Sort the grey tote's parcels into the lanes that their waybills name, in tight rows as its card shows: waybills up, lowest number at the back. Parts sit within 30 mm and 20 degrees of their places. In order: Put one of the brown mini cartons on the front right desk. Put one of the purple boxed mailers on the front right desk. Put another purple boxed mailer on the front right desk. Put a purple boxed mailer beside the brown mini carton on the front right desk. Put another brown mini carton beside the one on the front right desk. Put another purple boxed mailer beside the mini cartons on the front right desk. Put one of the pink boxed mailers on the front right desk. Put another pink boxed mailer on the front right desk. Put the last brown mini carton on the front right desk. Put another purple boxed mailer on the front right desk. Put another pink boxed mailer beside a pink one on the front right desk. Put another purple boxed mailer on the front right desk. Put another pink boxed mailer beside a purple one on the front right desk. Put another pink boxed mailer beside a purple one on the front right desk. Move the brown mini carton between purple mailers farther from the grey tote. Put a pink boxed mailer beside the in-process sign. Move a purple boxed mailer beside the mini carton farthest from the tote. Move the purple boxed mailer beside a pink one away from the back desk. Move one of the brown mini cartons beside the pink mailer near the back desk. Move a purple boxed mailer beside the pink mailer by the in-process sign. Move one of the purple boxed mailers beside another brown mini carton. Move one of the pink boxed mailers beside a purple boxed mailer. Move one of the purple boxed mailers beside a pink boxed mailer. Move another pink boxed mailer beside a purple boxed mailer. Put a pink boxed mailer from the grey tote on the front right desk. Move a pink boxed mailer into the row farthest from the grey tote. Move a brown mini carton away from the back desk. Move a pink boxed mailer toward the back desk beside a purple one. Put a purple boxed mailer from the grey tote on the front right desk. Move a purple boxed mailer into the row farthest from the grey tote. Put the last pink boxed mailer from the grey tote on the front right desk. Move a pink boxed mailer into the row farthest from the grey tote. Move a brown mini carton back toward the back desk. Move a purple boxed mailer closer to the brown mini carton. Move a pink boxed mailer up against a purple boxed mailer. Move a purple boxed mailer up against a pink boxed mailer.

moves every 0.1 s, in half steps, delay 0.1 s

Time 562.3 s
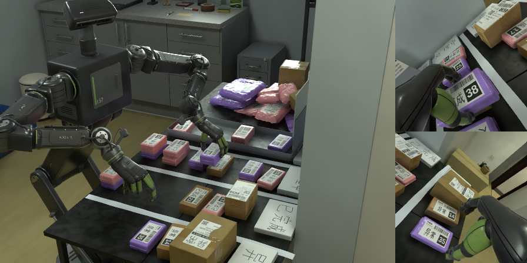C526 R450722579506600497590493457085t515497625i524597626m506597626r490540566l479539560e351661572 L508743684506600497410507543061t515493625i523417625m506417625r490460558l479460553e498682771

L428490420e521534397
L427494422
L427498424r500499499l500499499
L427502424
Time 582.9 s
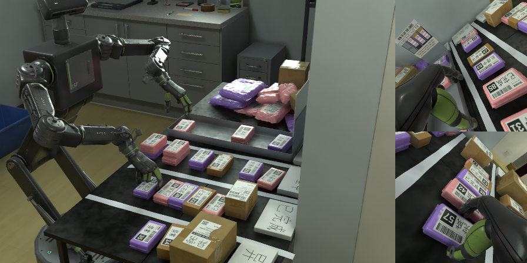C526 R449754655500600497590499457086t515495624i524596625m506596625r490541558l478540553e372680618 L476720747506600496410507543085t515503624i524404626m507403625r490460566l478461560e446671835

R518442557t500499500m500503500r500499503l501498504e545478518 L545498592
R528456579501500498500t500502500r500501505l500499504e558494533 L545500592
R533468590t500502500l501499504e565504544 L544502593
R534476592499500497500e570506554 L542504593
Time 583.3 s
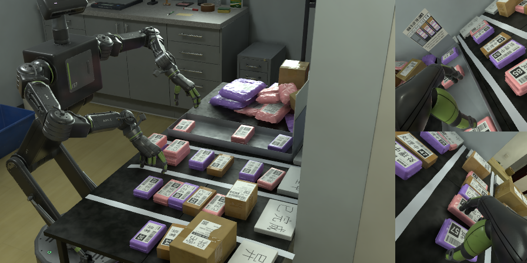C526 R454746670501600498590498457085t514497624i524597625m506597625r490541563l478539558e383678624 L485720765506600496410507543085t515503624i524404626m507403625r490460566l478461560e432663849

R534478592499500497500r500500502e568508560 L540504588
R533480594l500500501e564508565 L533504575503500499500
R533484594501500498500r500499501e562508570 L524504559
R534488592499500496500r500499501e559506575 L514500532
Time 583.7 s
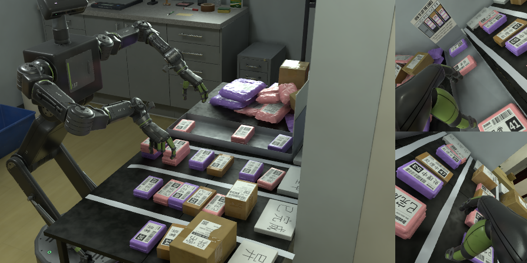C526 R463742693503600497590496457084t515497624i524597625m506597625r490541565l479539559e397680638 L493722783506600497410507543085t514503624i524404626m507403625r490460566l478461560e424658854

R534492592e553508580
R534500592499500496500e546514586
R532508591e538518587
R526514577e522534577 L496496499
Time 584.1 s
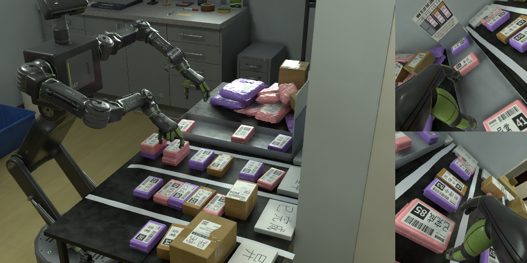C526 R470743713505600497590494457084t515497624i524597625m506597625r490540566l479539560e407682656 L493722783506600497410507543085t515503624i524404626m507403625r490460566l478461560e423658855

R520516560501498496500e506546561
R509512530e500534536
R501502509501500498500
hold
